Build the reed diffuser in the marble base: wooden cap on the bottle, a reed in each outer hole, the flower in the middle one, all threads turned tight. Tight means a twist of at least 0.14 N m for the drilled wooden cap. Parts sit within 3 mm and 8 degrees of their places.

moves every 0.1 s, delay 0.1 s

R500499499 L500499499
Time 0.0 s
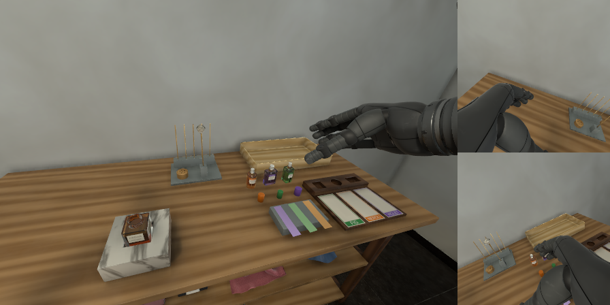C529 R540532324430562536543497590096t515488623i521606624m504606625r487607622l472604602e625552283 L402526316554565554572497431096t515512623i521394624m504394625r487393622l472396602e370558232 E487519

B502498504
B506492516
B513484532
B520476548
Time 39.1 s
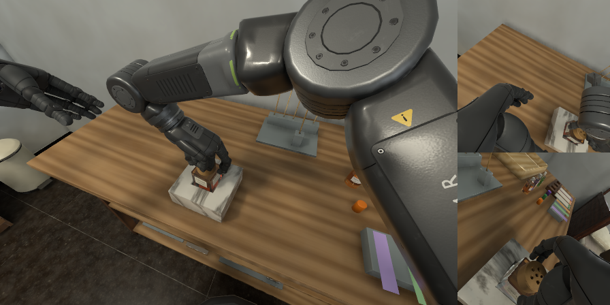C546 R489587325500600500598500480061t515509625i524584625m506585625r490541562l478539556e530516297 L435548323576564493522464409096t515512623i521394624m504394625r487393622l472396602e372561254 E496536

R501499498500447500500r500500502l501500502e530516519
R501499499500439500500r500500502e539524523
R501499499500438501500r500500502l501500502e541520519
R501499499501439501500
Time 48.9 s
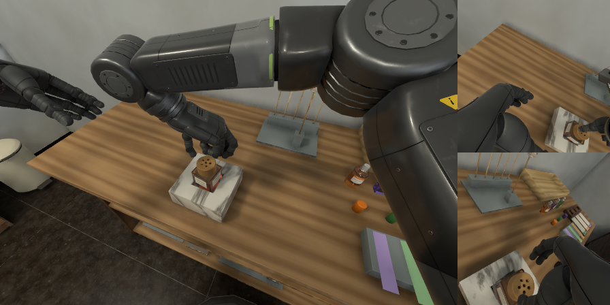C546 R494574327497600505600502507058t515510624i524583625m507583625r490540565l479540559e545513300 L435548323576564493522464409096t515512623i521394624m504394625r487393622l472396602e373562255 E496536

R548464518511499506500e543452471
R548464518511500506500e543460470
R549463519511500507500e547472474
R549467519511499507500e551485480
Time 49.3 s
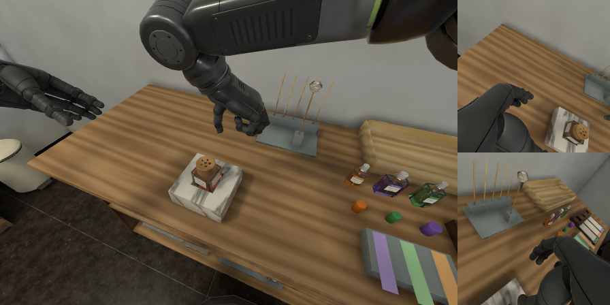C546 R511561335489597519599510509058t515510624i524583625m507583625r490540566l479540559e563497290 L435548323576564493522464409096t515512623i521394624m504394625r487393622l472396602e372562255 E496536

R551469520512499507500e553493482
R553473521513499506500e554502485
R555477521513500507500
R556483522513500507500
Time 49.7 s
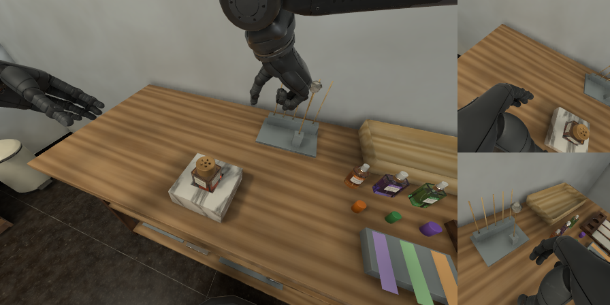C546 R530550344479592534598517513058t515510624i524583625m507583625r490540566l479540559e585497283 L435548323576564493522464409096t515512623i521394624m504394625r487393622l472396602e372562254 E496536

R557489523512499507500
R557497523512499507500
R558503523512499507500e553534487
R559508523513500507500e550538486
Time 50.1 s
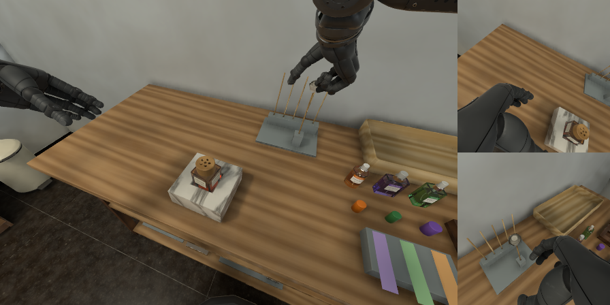C546 R549546353471584546596524517058t515510624i524583625m507583625r490540566l479540559e600502278 L435548323576564493522464409096t515512623i521394624m504394625r487393622l472396602e372562254 E496536

R558512524512500507500e544536483
R556514523512500506500
R556515524512499506500
R549518527513499507500
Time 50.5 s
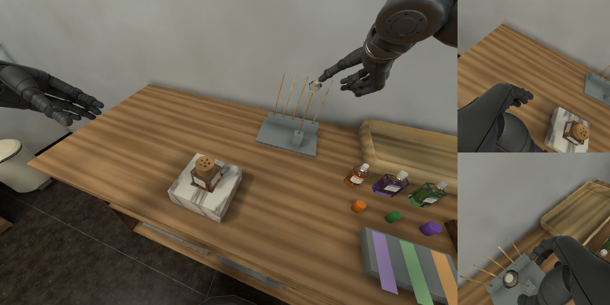C546 R573550364463571560593530522058t515510624i524583625m507583625r490540566l479540559e621520270 L435548323576564493522464409096t515512623i521394624m504394625r487393622l472396602e372562254 E496536

R539524533512500507500
R524525533511500506500
R510521528508500504500
R501513517505500503500
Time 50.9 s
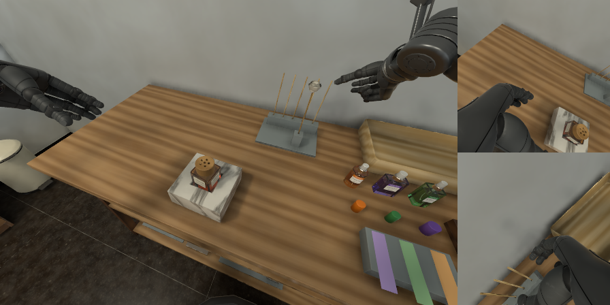C546 R586559377456558569590534528058t515510624i524583625m507583625r490540566l479540559e625530270 L435548323576564493522464409096t515512623i521394624m504394625r487393622l472396602e371562254 E496536

R498505507
hold
R500498499501500500500
hold
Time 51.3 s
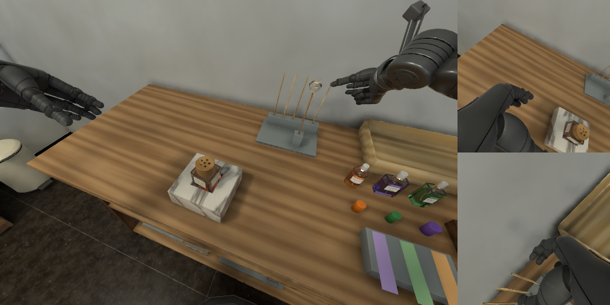C546 R587562380455555571589535529058t515510624i524583625m507583625r490540566l479540559e625531271 L435548323576564493522464409096t515512623i521394624m504394625r487393622l472396602e372562254 E496536

hold
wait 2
R499499499
hold
R499499499
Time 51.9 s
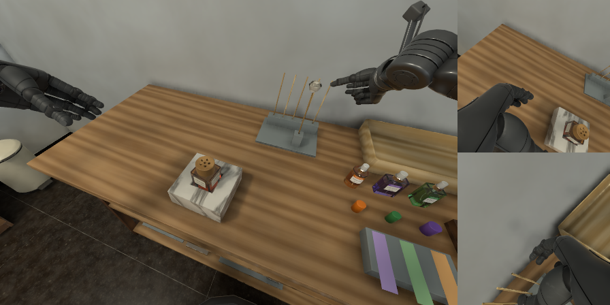C546 R586562380455555571589535529058t515510624i524583625m507583625r490540566l479540559e625531271 L435548323576564493522464409096t515512623i521394624m504394625r487393622l472396602e372562254 E496536

hold
hold
Rt505503501i497490501m497489501
Ri499493502m496492503
Rt504502500i499484498m498484496
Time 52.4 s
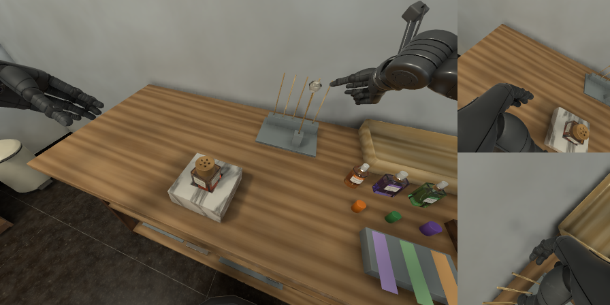C546 R586562380455555571589535529052t517511625i522578626m505578626r490540566l479540559e625531271 L435548323576564493522464409096t515512623i521394624m504394625r487393622l472396602e372562254 E496536

Ri500484497m500484495
Ri499484496m501484494
Ri499485495m501486493
Ri499485494m501486492
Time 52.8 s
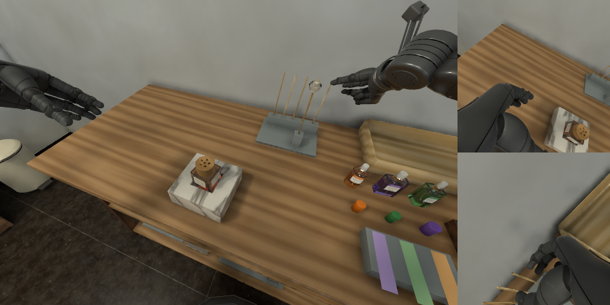C546 R586562380455555571589535529032t520513624i522560623m504559621r490540566l479540559e625531271 L435548323576564493522464409096t515512623i521394624m504394625r487393622l472396602e372562254 E496536

Ri499487494m501487491
Ri499488494m501488490
Rm500489490
Rm500490489
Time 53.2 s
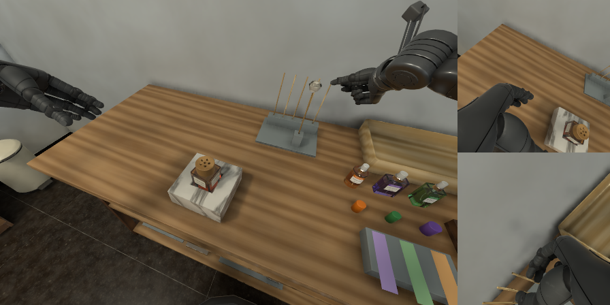C546 R586562380455555571589535529016t520513624i521544616m505544611r490540566l479540559e625531271 L435548323576564493522464409096t515512623i521394624m504394625r487393622l472396602e372562254 E496536

Rm500493491
Rm500497493
R500501502m500499494
R500505508m500500495
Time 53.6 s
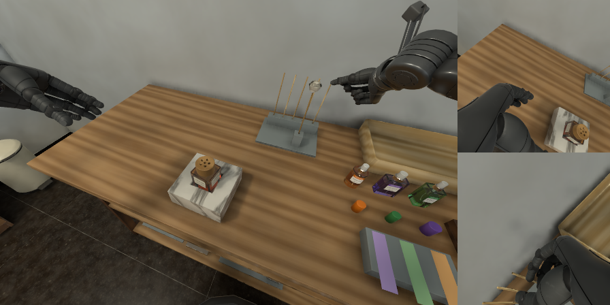C546 R586562380455555571589535529009t520513624i520540614m505534597r490540566l479540559e625531271 L435548323576564493522464409096t515512623i521394624m504394625r487393622l472396602e372562254 E496536

R500509515
R500513520
R500513520
R500511517
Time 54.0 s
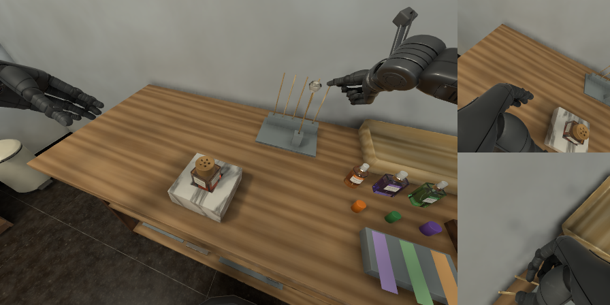C546 R586566386455555571589535529010t520512624i520540614m505534593r490540566l479540559e622531276 L435548323576564493522464409096t515512623i521394624m504394625r487393622l472396602e372562254 E496536

R499506511
R500503505
hold
hold
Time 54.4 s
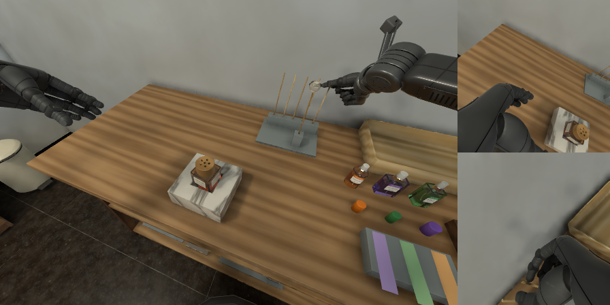C546 R586569391455555571589535529010t520512624i520540614m505534593r490540566l479540559e620532279 L435548323576564493522464409096t515512623i521394624m504394625r487393622l472396602e372562254 E496536

hold
Rt500516500
hold
hold
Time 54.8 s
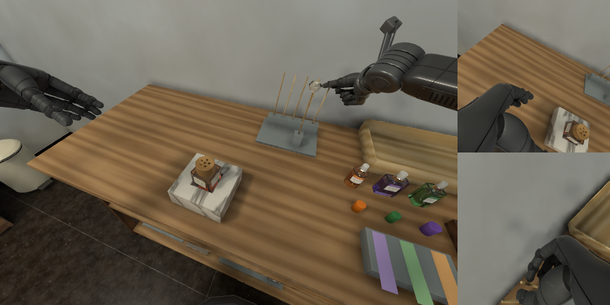C546 R586569391455555571589535529000t520523625i520540614m505534593r490540566l479540559e620532279 L435548323576564493522464409096t515512623i521394624m504394625r487393622l472396602e372562254 E496536

hold
Rt499503500i500499500
Rt499505500
Rt499506499i499498500
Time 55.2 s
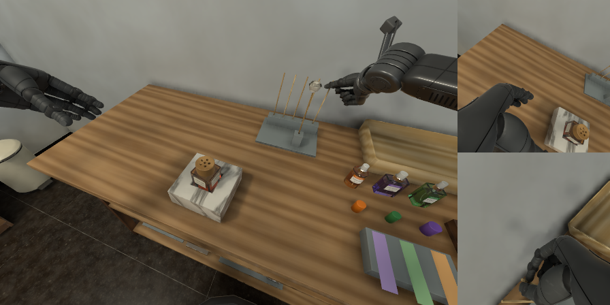C546 R586569391455555571589535529000t519527625i521540614m505534593r490540566l479540559e620532279 L435548323576564493522464409096t515512623i521394624m504394625r487393622l472396602e372562254 E496536

Rt499507499i499497500
Rt499505499i498496499
R500499499t499503499i498496497
hold
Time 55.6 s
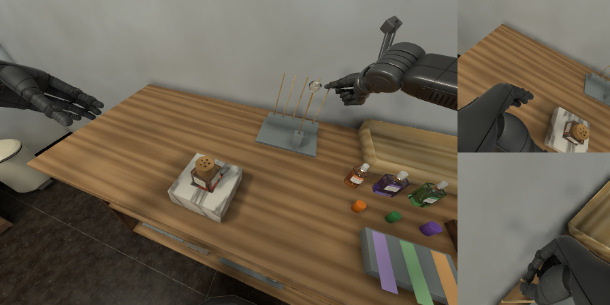C546 R586569391455555571589535529000t519527625i520539615m505534593r490540566l479540559e620532279 L435548323576564493522464409096t515512623i521394624m504394625r487393622l472396602e372562254 E496536

hold
R500492499
R500485499e498491498
R500476499
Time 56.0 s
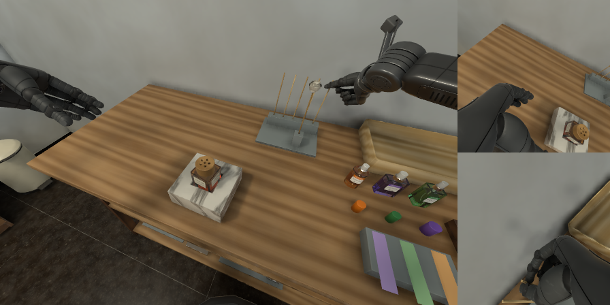C546 R586567391455555571589535529000t518526625i520538614m505534593r490540566l479540559e620531279 L435548323576564493522464409096t515512623i521394624m504394625r487393622l472396602e371562254 E496536

R500472498
R500474498
R500479499
R500487500
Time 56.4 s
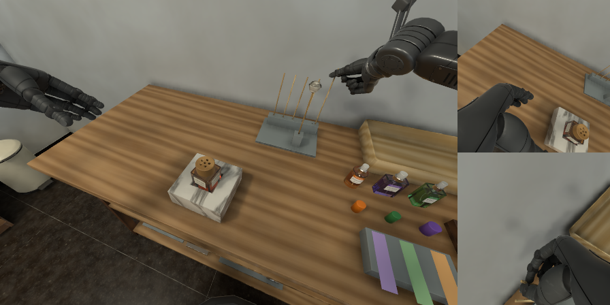C546 R586558390455555571589535529000t518526625i520538614m505534593r490540566l479540559e619528278 L435548323576564493522464409096t515512623i521394624m504394625r487393622l472396602e372562254 E496536

hold
R500498499
hold
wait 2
R502495490500499500500
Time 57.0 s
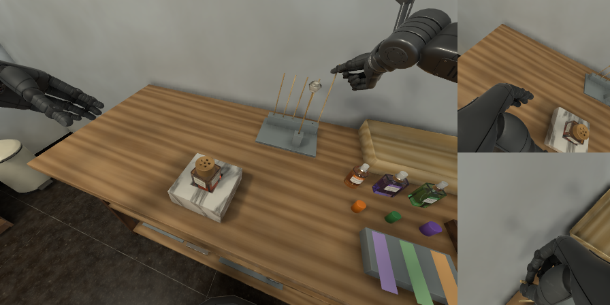C546 R586556391455555571589535529000t518526625i520538614m505534593r490540566l479540559e619527278 L435548323576564493522464409096t515512623i521394624m504394625r487393622l472396602e372562254 E496536

R505491480500497500500
R508484465499494500500
R508480455499491501500e524506464
R496477452499489501500e521507466
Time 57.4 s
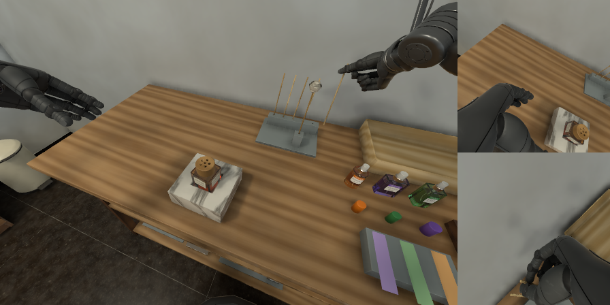C546 R589551379451555567587535535000t518526625i520538614m505534593r490540566l479540559e626529269 L435548323576564493522464409096t515512623i521394624m504394625r487393622l472396602e371562254 E496536

R479478455498487501500e514504475
R460482466498487500500e503497491
R447485475498488500500e495488502
R441488481498489500500
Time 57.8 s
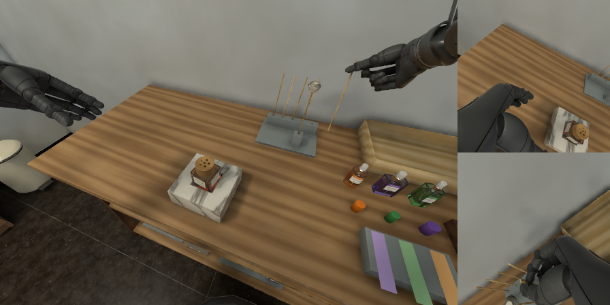C546 R576545365440556558580536548000t518526625i520538614m505534593r490540566l479540559e628529263 L435548323576564493522464409096t515512623i521394624m504394625r487393622l472396602e371562255 E496536

R440488483499489500500
R441490483499489500500
R441491482499489501500e483480514
R442492482498490501500
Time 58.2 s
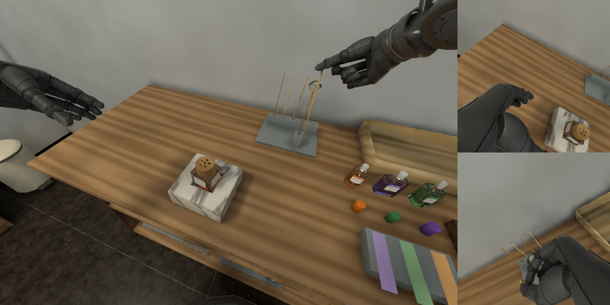C546 R553541358433557548572537558000t518526625i520538614m505534593r490540566l479540559e623522269 L435548323576564493522464409096t515512623i521394624m504394625r487393622l472396602e372562254 E496536

R441493482499490501500
R441494482499489500500
R441495483499489500500e475481517
R442496483498489500500e472480517
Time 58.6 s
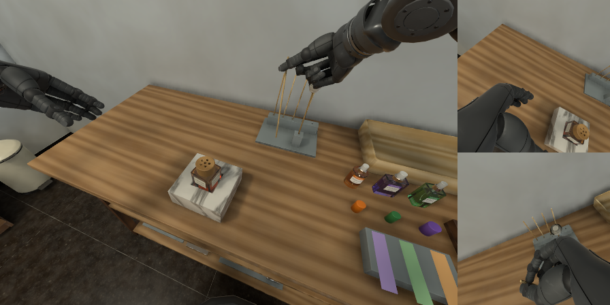C546 R530539351427557537564539567000t518526625i520538614m505534593r490540566l479540559e614515275 L435548323576564493522464409096t515512623i521394624m504394625r487393622l472396602e372562254 E496536

R441497482499489501500e470481517
R441497482499489501500e468484518
R441497482499489501500e466485518
R442496483499490501500
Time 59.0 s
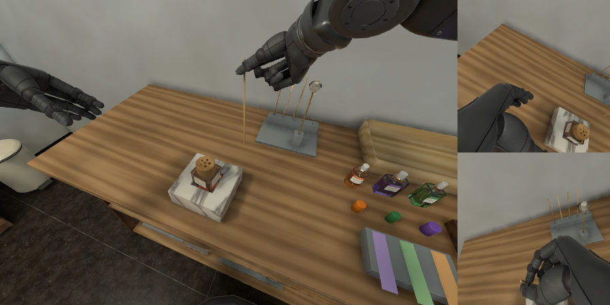C546 R506538344422557525553540575000t518526625i520538614m505534593r490540566l479540559e602507282 L435548323576564493522464409096t515512623i521394624m504394625r487393622l472396602e372562254 E496536

R442496483499490501500
R442497482499490501500
R447498483499490500500e462491514
R464501483499491500500e477495508
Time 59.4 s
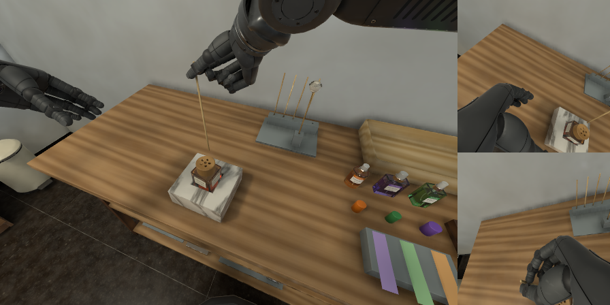C546 R484538337419557513543542580000t518526625i520538614m505534593r490540566l479540559e587504289 L435548323576564493522464409096t515512623i521394624m504394625r487393622l472396602e372562254 E496536

R484503484499493501500e492499503
R505506487499496501500
R516505491
R515504495
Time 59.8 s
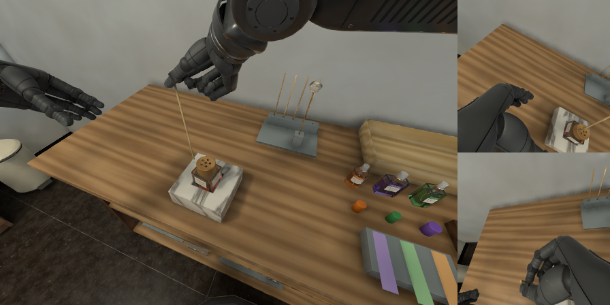C546 R481540332418557507537543582000t518526625i520538614m505534593r490540566l479540559e587504289 L435548323576564493522464409096t515512623i521394624m504394625r487393622l472396602e372562255 E496536

hold
hold
hold
hold
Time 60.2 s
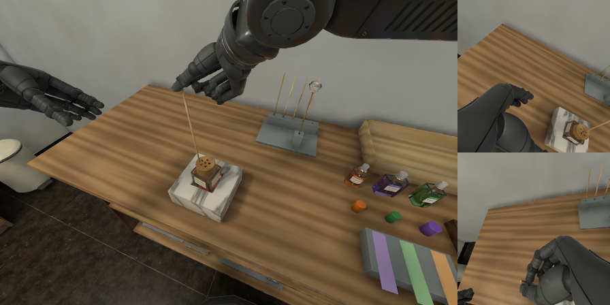C546 R483540332418557507537543582000t518526625i520538614m505534593r490540566l479540559e589505288 L435548323576564493522464409096t515512623i521394624m504394625r487393622l472396602e372562254 E496536

hold
hold
R503498499
R503498499
hold
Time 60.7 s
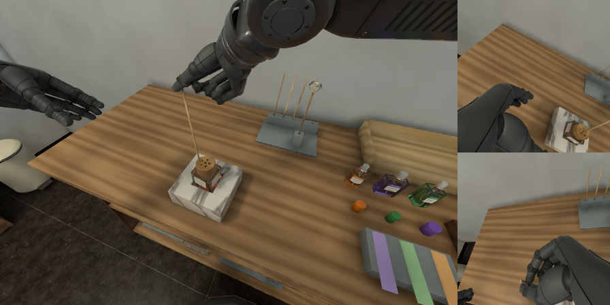C546 R483540332418557507537543582000t518526625i520538614m505534593r490540566l479540559e589505288 L435548323576564493522464409096t515512623i521394624m504394625r487393622l472396602e372562254 E496536

R502499499
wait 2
R501500500
R502501501
R502502500
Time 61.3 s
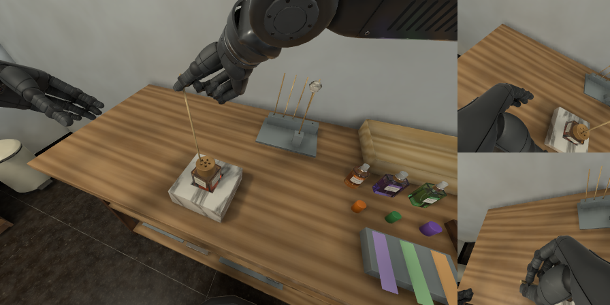C546 R483540332418557507537543582000t518526625i520538614m505534593r490540566l479540559e589505288 L435548323576564493522464409096t515512623i521394624m504394625r487393622l472396602e372562254 E496536

R502502499
R502503498
R502504498
R502505498
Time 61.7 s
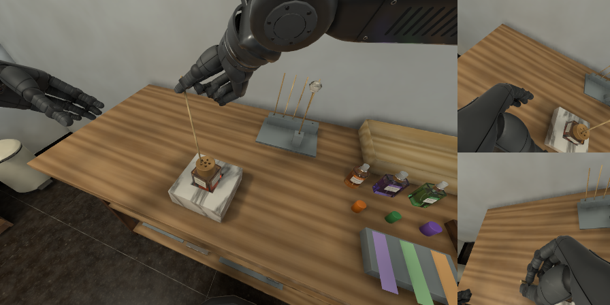C546 R484541332418557507537543582000t518526625i520538614m505534593r490540566l479540559e590505289 L435548323576564493522464409096t515512623i521394624m504394625r487393622l472396602e372562254 E496536

R501504498
R501502499
hold
hold
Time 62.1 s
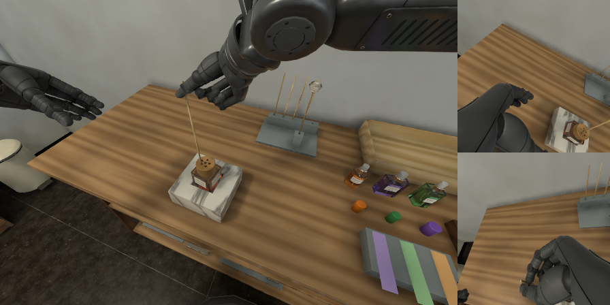C546 R484543332418557507537543582000t518526625i520538614m505534593r490540566l479540559e590506289 L435548323576564493522464409096t515512623i521394624m504394625r487393622l472396602e372562254 E496536

hold
R502504498
R502511497
R503521496e502504502
R504527495
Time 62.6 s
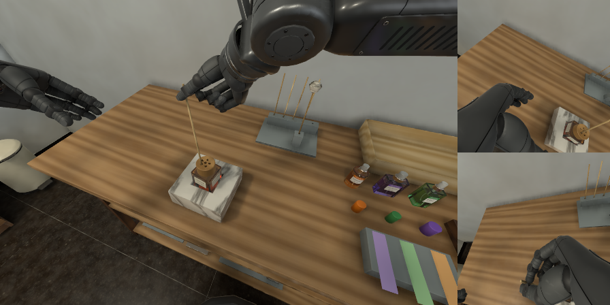C546 R484546332418557507537543582000t518526625i520538614m505534593r490540566l479540559e590507290 L435548323576564493522464409096t515512623i521394624m504394625r487393622l472396602e372562254 E496536

R505532494
R505532494
R504526495
R503518496
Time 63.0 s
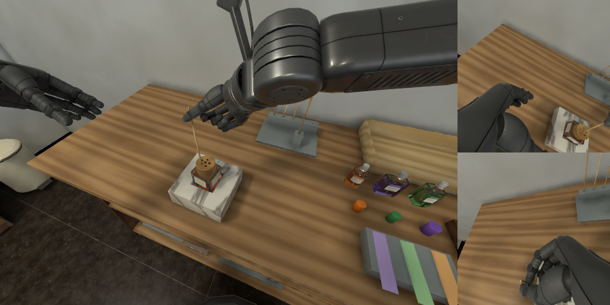C546 R485558330418557507537543582000t518526625i520538614m505534593r490540566l479540559e591511292 L435548323576564493522464409096t515512623i521394624m504394625r487393622l472396602e372562254 E496536

R502509498
hold
hold
hold
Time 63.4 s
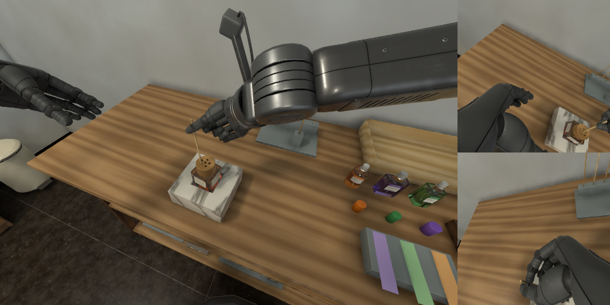C546 R486562329418557507537543582000t518526625i520538614m505534593r490540566l479540559e592512292 L435548323576564493522464409096t515512623i521394624m504394625r487393622l472396602e372562254 E496536

hold
hold
R500499499
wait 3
Rt504490500i501502500
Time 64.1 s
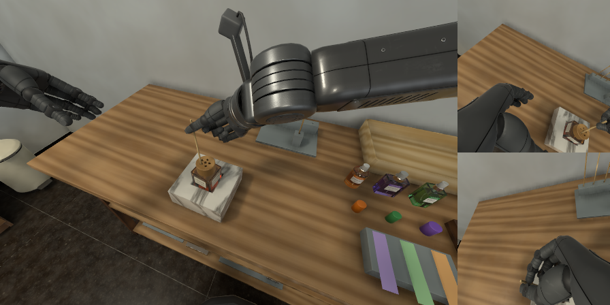C546 R485562329418557507537543582000t518526625i520538614m505534593r490540566l479540559e591512293 L435548323576564493522464409096t515512623i521394624m504394625r487393622l472396602e372562254 E496536

Rt507478499i501504500
Rt510478498i502505501
Rt501488499i500501501
Rt496501500
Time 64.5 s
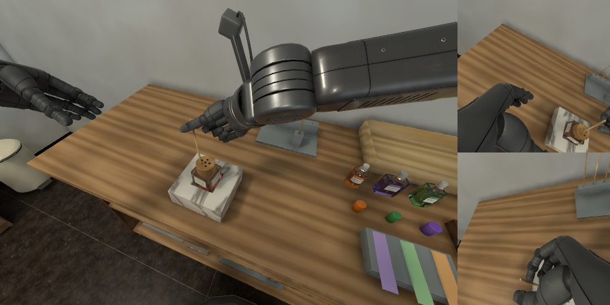C546 R485562329418557507537543582014t525508624i521541614m505534593r490540566l479540559e591512293 L435548323576564493522464409096t515512623i521394624m504394625r487393622l472396602e372562254 E496536

Rt494507501i499498500
hold
hold
Rt499502500i500499500
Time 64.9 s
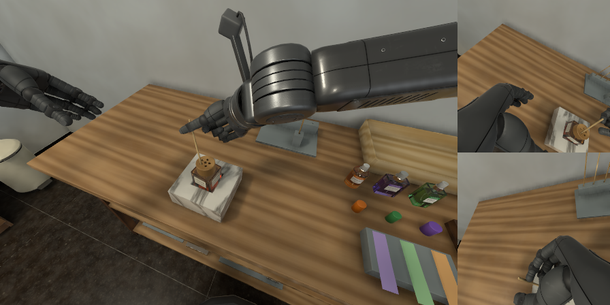C546 R485562329418557507537543582011t520511625i520540614m505534593r490540566l479540559e591512293 L435548323576564493522464409096t515512623i521394624m504394625r487393622l472396602e372562254 E496536

hold
hold
hold
hold
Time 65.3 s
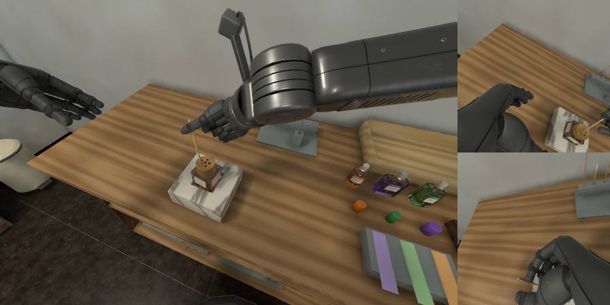C546 R485562329418557507537543582009t520512625i520540614m505534593r490540566l479540559e591512293 L435548323576564493522464409096t515512623i521394624m504394625r487393622l472396602e372562254 E496536

R502498498
R507492495e505494493
R513486494
R524480498501502500500
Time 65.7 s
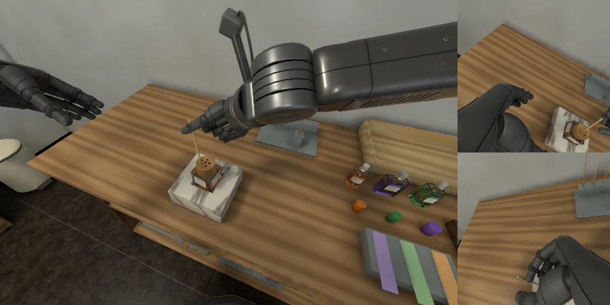C546 R486561329418557507537543582009t520513625i520539614m505534593r490540566l479540559e592511292 L435548323576564493522464409096t515512623i521394624m504394625r487393622l472396602e372562254 E496536

R533479506501506500500
R542480517502509500500
R547481525502511499500e527504481
R549482529502512499500e525504481
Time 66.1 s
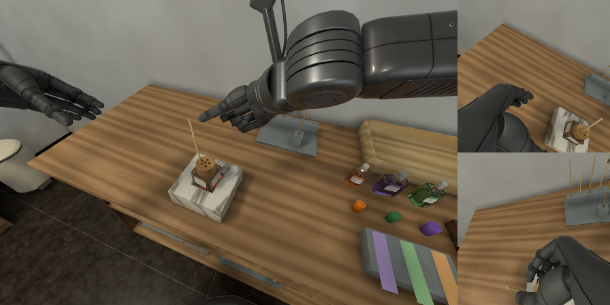C546 R499553333419557515544541580009t520513625i520539614m505534593r490540566l479540559e604512284 L435548323576564493522464409096t515512623i521394624m504394625r487393622l472396602e372562255 E496536

R550482530502513499500e522505483
R550484530502513499500e521507485
R551486530503513499500e519509487
R551490530503513500500e517509488
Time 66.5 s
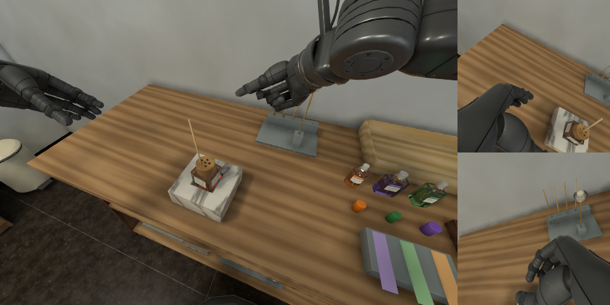C546 R519547345424558529557539572009t520513625i520539614m505534593r490540566l479540559e612514278 L435548323576564493522464409096t515512623i521394624m504394625r487393622l472396602e372562254 E496536

R551493531503513500500e515510490
R551496531502513499500e512509492
R551500531502513499500e510510494
R551503531502513499500
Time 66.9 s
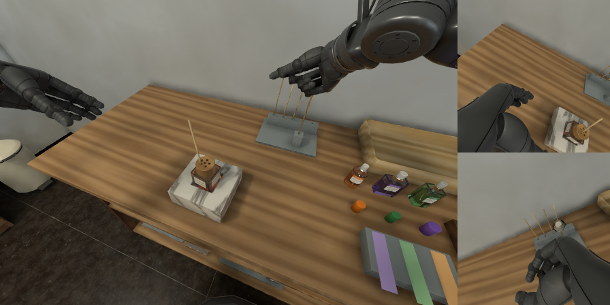C546 R538545358430557544569536563009t520513625i520539614m505534593r490540566l479540559e617518274 L435548323576564493522464409096t515512623i521394624m504394625r487393622l472396602e372562254 E496536

R550507530503513499500
R550510530503513499500
R550513530503513499500e505510501
R549513531502513500500e503508502
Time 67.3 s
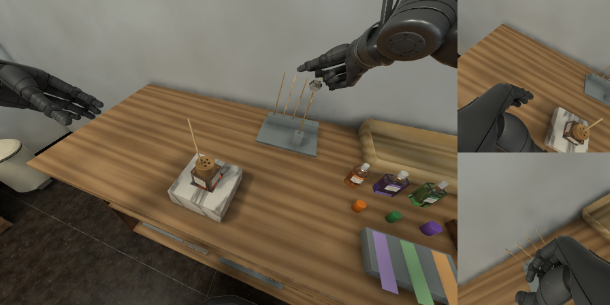C546 R558548371439556557579534551009t520513625i520539614m505534593r490540566l479540559e620523273 L435548323576564493522464409096t515512623i521394624m504394625r487393622l472396602e372562254 E496536

R547515531502513500500e500507505
R538524531502510500500e497509510
R527533530502507499500
R513534526501504499500
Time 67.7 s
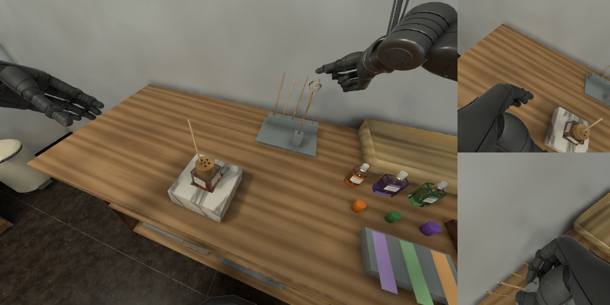C546 R575556384449555566586532540009t520513625i520539614m505534593r490540566l479540559e620526276 L435548323576564493522464409096t515512623i521394624m504394625r487393622l472396602e372562254 E496536

R504530521
R498521516e493515516
R498514513
R498507508
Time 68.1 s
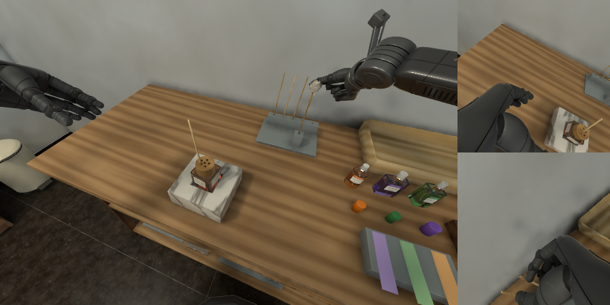C546 R577567392451555567587532538009t520513625i520539614m505534593r490540566l479540559e617531282 L435548323576564493522464409096t515512623i521394624m504394625r487393622l472396602e372562254 E496536

hold
R500499499
hold
hold
